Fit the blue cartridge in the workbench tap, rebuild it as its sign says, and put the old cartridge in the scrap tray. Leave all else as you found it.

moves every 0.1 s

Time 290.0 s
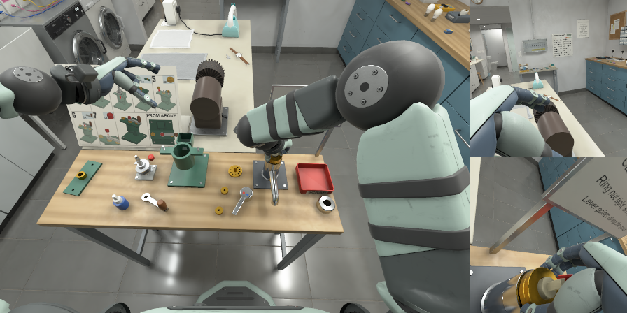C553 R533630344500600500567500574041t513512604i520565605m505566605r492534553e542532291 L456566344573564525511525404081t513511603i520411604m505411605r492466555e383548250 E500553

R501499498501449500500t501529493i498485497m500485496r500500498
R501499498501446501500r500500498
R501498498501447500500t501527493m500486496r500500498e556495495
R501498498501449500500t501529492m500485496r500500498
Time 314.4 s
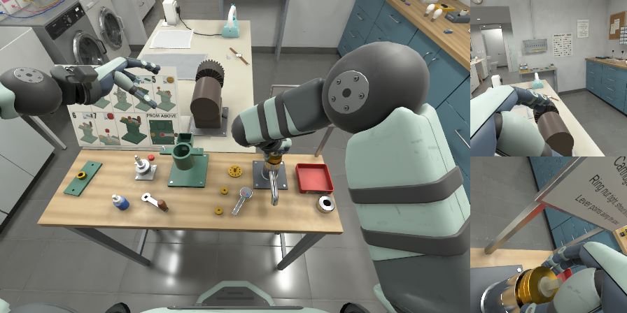C553 R532629344500600500576500565045t513512605i520569605m505570605r492533555e537532290 L456566344573564525511525404081t513511603i520411604m505411605r492466555e382548250 E500553

R501498499500460500500t500511498i499493500m500493499r500501499
R501498498501449501500t501521496i499489499m500489498r500500498e542482494
R502498497501446501500t501525494i499488498m500487497r500500497
R502498498501447500500
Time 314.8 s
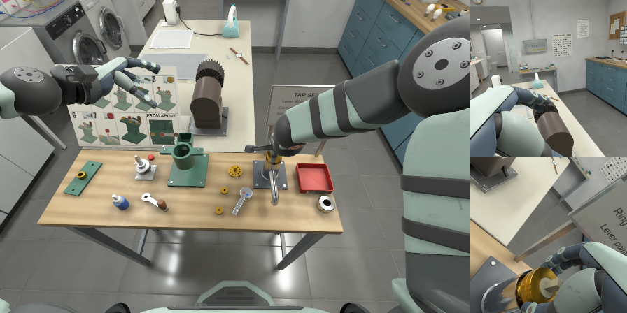C553 R532628343500600499510501599041t513514604i520566605m505568605r492534553e553524287 L456566344573564525511525404081t513511603i520411604m505411605r492466555e382548251 E500553

R502497499501449500500t501525493i498487498m500485496r500500498
R502498499501449500500r500500498
R502498499501447500500r500500498
R503498500501445500500
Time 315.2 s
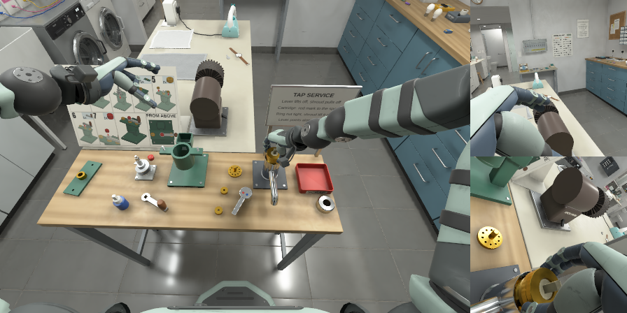C553 R531628343501600500445501583040t513514604i520566605m505568605r492534550e573526286 L455566344573564525511525404081t513511603i520411604m505411605r492466555e382548251 E500553

R503499500501445501500m500486497r500500498
R503499500501445500500
R503499500501445500500
R502499499500458500500r500501499
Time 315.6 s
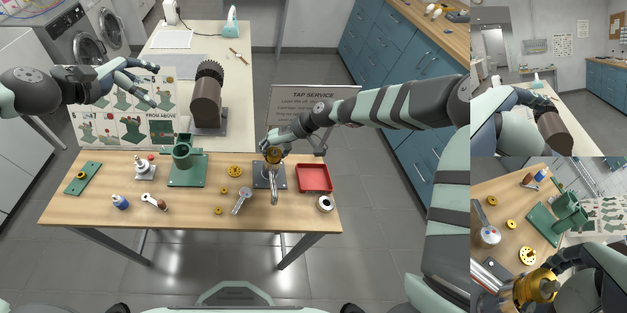C553 R532628343500600501400500508040t514514604i520565605m505568605r492534548e576535291 L455566344573564525511525404081t513511603i520411604m505411605r492466555e382548251 E500553

R502500499500481499500
hold
hold
R501497499499500500500r500501499
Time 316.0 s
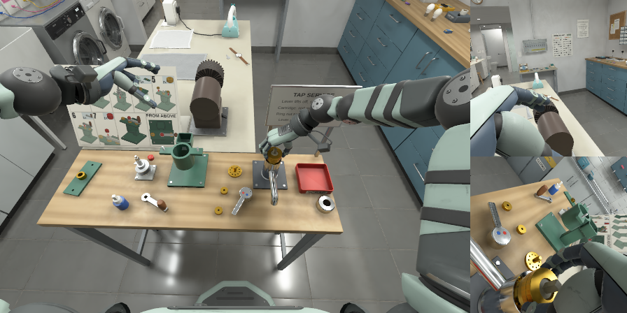C553 R532628343500600501400500499040t513514604i520565605m505568605r492535548e575537293 L455566344573564525511525404081t513511603i520411604m505411605r492466555e382548250 E500553

R501490500t500524494i499488498
R501482500t500523495i499489498m500487497
R501476499t500522495r500501500
R501476497i499490498m500488497
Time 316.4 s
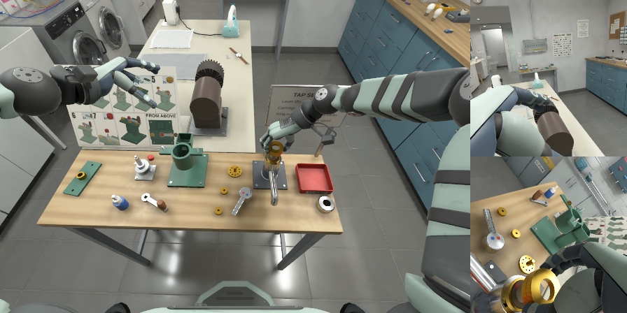C553 R532620343500600500400500499040t512513604i520565605m505568605r492536547e576534290 L455566344573564525511525404081t513511603i520411604m505411605r492466555e382548250 E500553

R503479493t502521496i499491499
R507485487
R516492475500501500500e514486483
R523500465500503500500
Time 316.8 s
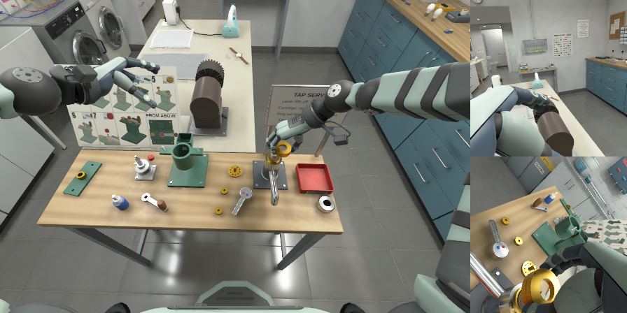C553 R537615335500600500400500500041t512513604i521565605m505568605r492536547e579527284 L455566344573564525511525404081t513511603i520411604m505411605r492466555e382548250 E500553

R525510460500505500500
R523520461500506500500
R521530465500508500500
R520536468500508500500
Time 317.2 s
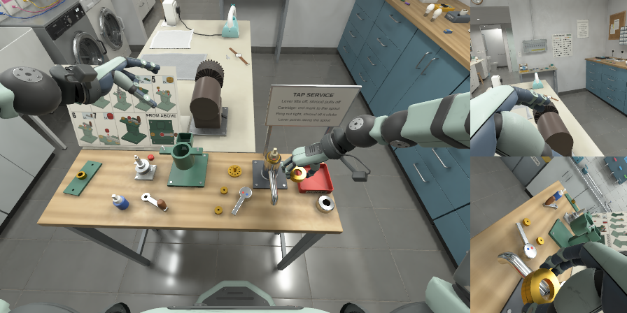C553 R546623321500600500400500509041t512513604i521565605m505568605r492536547e586524277 L455566344573564525511525404081t513511603i520411604m505411605r492466555e382548251 E500553

R520539468500508500500
R520538468500509500500
R518535471500508500500
R515531475500507500500
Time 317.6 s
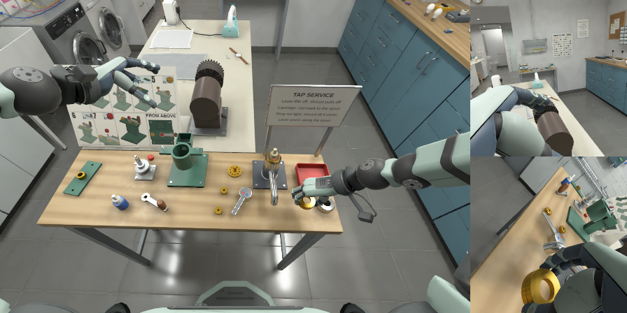C553 R555642307500600500402500522041t512513604i521565605m505568605r492536547e594530278 L455566344573564525511525404081t513511603i520411604m505411605r492466555e382548251 E500553

R510526483500505500500
R506521491499504499500
R503518496
R500517498t503521496i498491499
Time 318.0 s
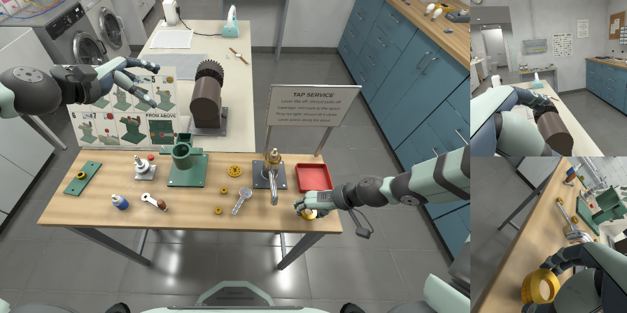C553 R557651303501600499404501527041t512513605i521565605m505568605r492536547e597538281 L455566344573564525511525404081t513511603i520411604m505411605r492466555e382548251 E500553

R500516499
R501514499t502516497i499493499m500491498
R500509499t500505500i500497500m500497500
R500504499t499500500i501500500m500501500
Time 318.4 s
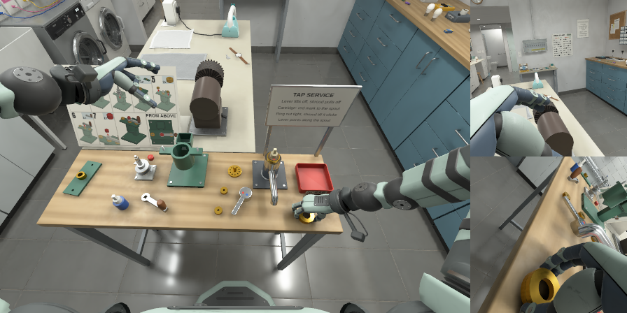C553 R557657303500600499404500527042t513512605i521566606m505568605r492536547e598544284 L455566344573564525511525404081t513511603i520411604m505411605r492466555e382548251 E500553

Rt499500500i500501500
Rt499500500m500501500
Rt499500500i500501500m500501500
Rt500497500i500503500m500503500
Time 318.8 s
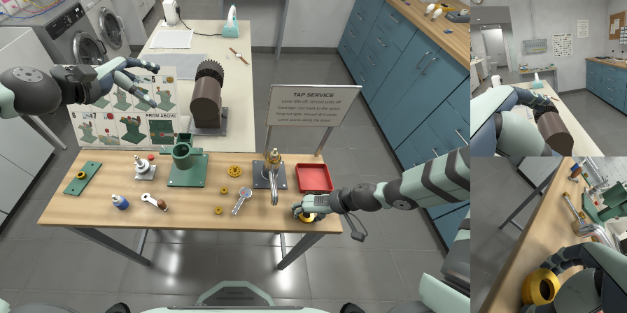C553 R557657304500600500404501527045t512511605i521567605m505570605r492536547e598544284 L455566344573564525511525404081t513511603i520411604m505411605r492466555e382548251 E500553

Rt500493500i500506500m500507500r500499502
Rt500490500i499509500m500509500r500499504
Rt500493500m501509500r500499504
R499499499m501507500r500499505
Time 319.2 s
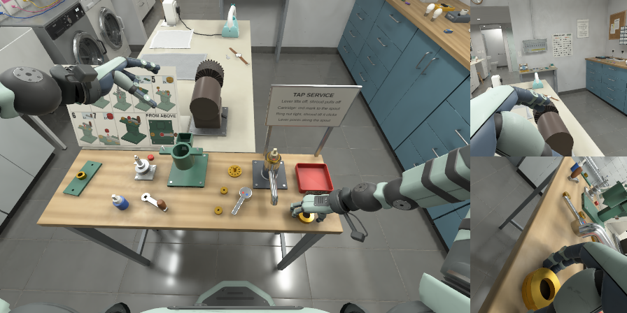C553 R557657303500600500404501527062t512502605i520576606m505579605r492535551e598544284 L455566344573564525511525404081t513511603i520411604m505411605r492466555e382548251 E500553

Rt501500500m500502500r500499504
Rm500498500r500499503
Rm500496500
Rm500496500r500500501
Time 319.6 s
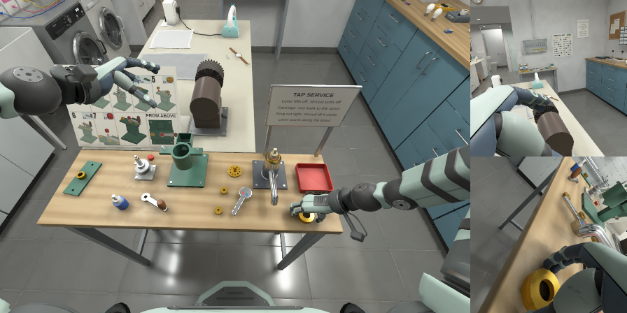C553 R557657303500600499404501527063t513502605i520577606m505579605r492534555e598544284 L455566344573564525511525404081t513511603i520411604m505411605r492466555e382548251 E500553

R500493499 L499501498501501500500t500497501i500506501m500503500
R500482499 L496503496502504501500t500493501i500510501m500507500
R498473502501500500500t500501500i500497500m500497500 L492506493503507502500t500491501i500511501m500510500
R494468506503500500500t500505500i500494500m500494500 L488509491505511502500t500490500i500510500m500511500
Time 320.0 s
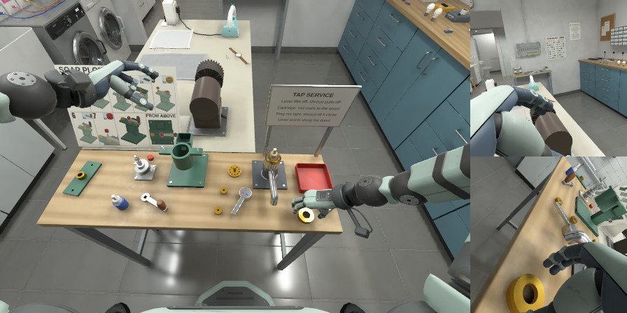C553 R556648305500600501404500527060t513502605i520575606m505575605r492534555e597538281 L453568342573564521503528404069t513502605i520422606m505419605r492466555e380551249 E500553

R489464514505500499500t500508500i500491500m500491500 L487511491506514503500t500490500i500510500m500511500
R484461524506500498500t500510500i500490500m500490500e487473489 L487512491506516504500t500489500i500511500m500511500
R481460529508500498500t500509500i500496500m500495500e484475490 L487512491507517504500t500489500i500510500m500511500
R480460531509500498500t500502500i500496500m500496500e481476491 L487512491507517504500t500495500i500504500m500505500
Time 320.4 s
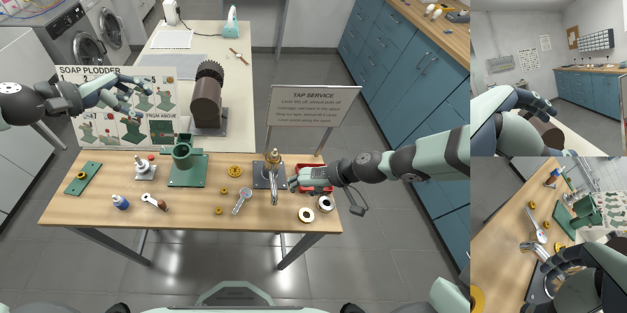C553 R549632316503599511404500527040t513513605i520566606m505566606r492534555e592526275 L447574339573567510478537410043t513490605i520435606m505433605r492466555e378557246 E500553

R480461530509500498500t500503500 L487511491507517504500t500496500i500503500m500505500
R480462530510500497500t500502499i500497499m500497499 L488511491507517504500t500496500
R479470533510500497500t500510498i500494499m500494498r500500498 L488512490507516504500m500503500
R476481538509500498500t500501500i501500500m500499500r500499500 L488511490507516504500i500502500
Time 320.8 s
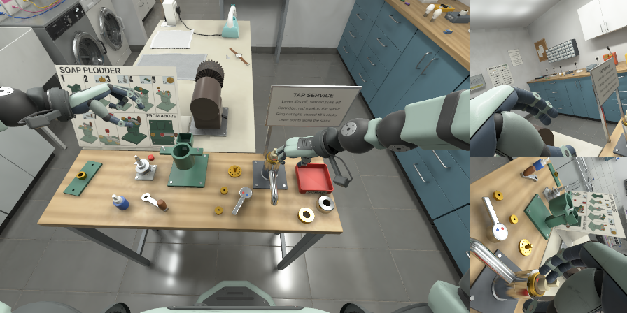C553 R540617331508596526404501527030t513518604i520561605m505561604r492534554e582518273 L441580335570571499454544423037t513486605i520437606m505436605r492466555e378559247 E500553

R477493537507500499500i500502501m500502501r500500501 L488512491507517504500t500491499i500505499m500505499r500500498
R482503530505500499500 L489512492507517504500t500499500i500499500m500501500r500500501
R489512519504500499500t500503500i500496500m500497500 L489512491506517505500i500498500m500499500r500500501
R496520508t500505500i500494500m500495500 L489510490507517505500r500500501
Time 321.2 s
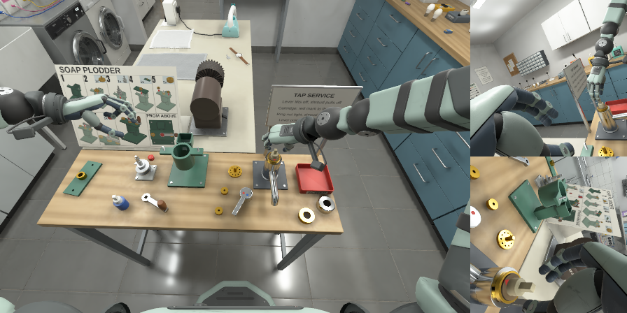C553 R532620343509594532404500527031t513517605i520561606m505561605r492534556e575521280 L436585330564576489433547442034t513484604i520437605m505438605r492466556e379557250 E500553

R500523501t500505500i500494500m500495500 L489510489507517504500
R501522499t500505500i500494500m500495500 L489511489507516504500
R501516499t500505500i500494500m500495500 L490510491506514504500
R501507498t500505500i500494500m500495500 L493507493504512503500
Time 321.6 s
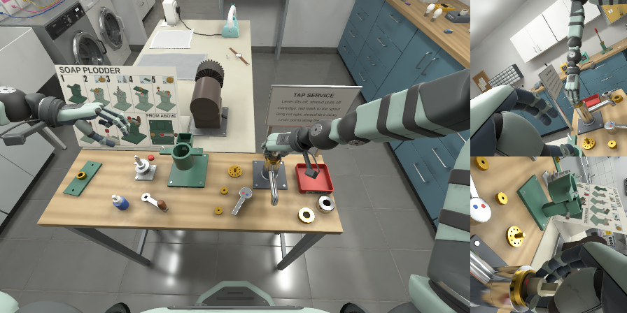C553 R532628343509594532404500527019t513523605i520555606m505555605r492534556e574527286 L430590327556581483420548464035t513484605i520437605m505437605r492466556e381554254 E500553

Rt500502500i500498500m500495500 L496504495503508502500
Rt500499500m500495500
Rt500506498i499494498m500498499 L501499498
R502501499t501516496i498490497m500494497r500500498
Rt502523492i498487496m500491495
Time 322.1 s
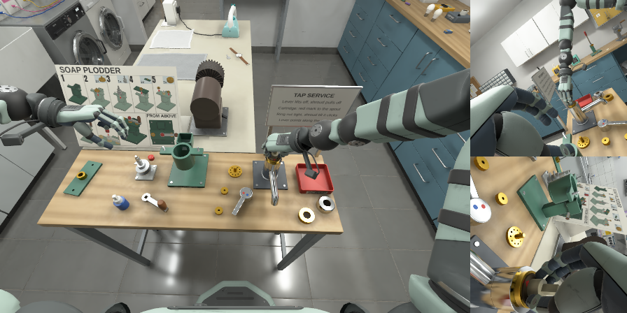C553 R532628343509594532404500527017t512523605i520553606m505553605r492534555e574527286 L429591326554582482418547469035t513484605i520437605m505437605r492466556e383553256 E500553

Rt503524491i498486495m499490495r500500497
Ri498485495
Rr500500498 L503499498
Rr500500498
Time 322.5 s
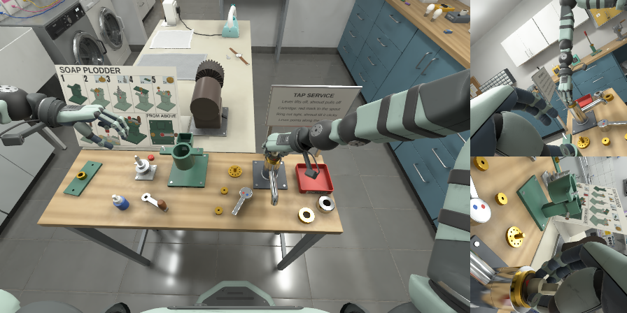C553 R532628343509594532404499527016t512525604i521554606m504552605r492534552e574527286 L430591326554582482418547469035t513484605i520437605m505437605r492466556e382553256 E500553

Rr500500498
hold
Rr500500498
R502500499
R502493499 L499501497501503501500
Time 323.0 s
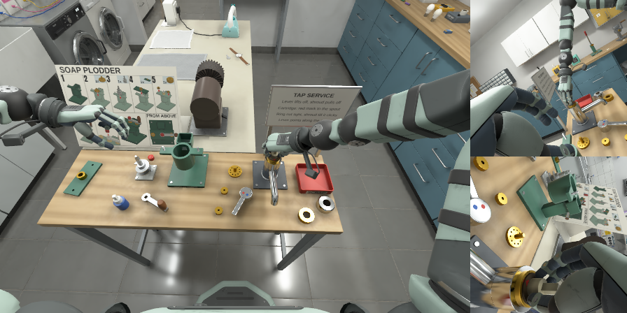C553 R532628343509594532404500527015t513525604i521554606m504553605r492534549e574527286 L430591326554582482417547469035t513484605i520437605m505437605r492466556e382553256 E500553

R502485499r500501498 L497503495503507502500
R501477499 L493506492505511503500
R500472498 L490509489506514503500
R500469498 L489510488507516504500
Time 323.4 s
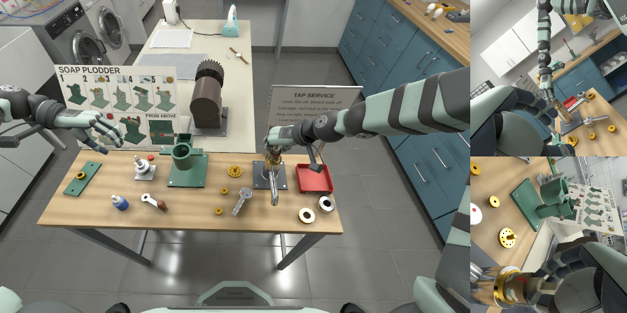C553 R532619343509594532404500527014t514525604i521553606m504552605r492535548e574522281 L425595323547586479412545488035t513484605i520437605m505437605r492466556e384550258 E500553

R502472498t500522492r499501499 L489511488507517504500
R509480497 L489511489507517504500
R518492497 L489512490507517504500
R531499496 L489512491507517505500
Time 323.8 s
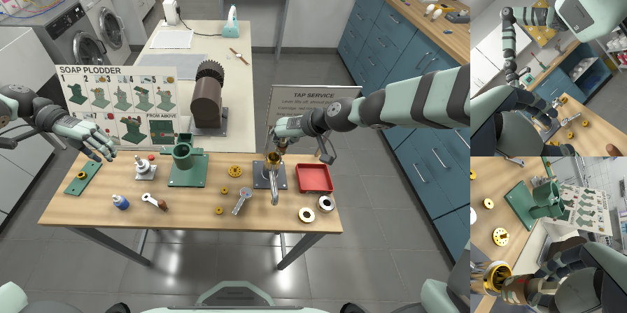C553 R536612343509594533404500527014t512525604i521552606m504552605r491536547e576518277 L420600319537590478409541513035t513484605i520437605m505437605r492466556e389546265 E500553

R543504494 L489512490507516505500
R547513492 L490511489507516504500
R546523492 L491511489507517504500
R542531493 L491512490507517504500
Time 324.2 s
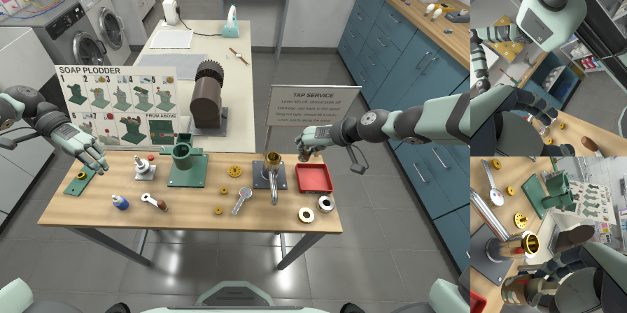C553 R556620340509594532404500527014t512525604i521552606m504552605r491536547e587522274 L414606315524595481415530543035t513484605i520437605m505437605r492466556e394542270 E500553

R539536494500500499500 L492514492507516504500
R532534495 L493514494506516505500
R524529496e517523507 L495513494507517505500
R516523496 L497513494507517504500
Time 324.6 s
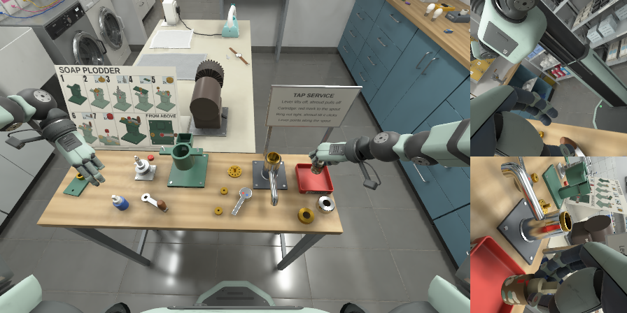C553 R569634338509594532404500527014t512525604i521552606m504552605r491536547e596532277 L411613313513598486427519566035t513484605i520437605m505437605r492466556e402537275 E500553

R509519497 L498514495507516504500
R504518498 L498514496507516504500
R500518498 L499515497507517504500
R500517498 L500516498507516504500
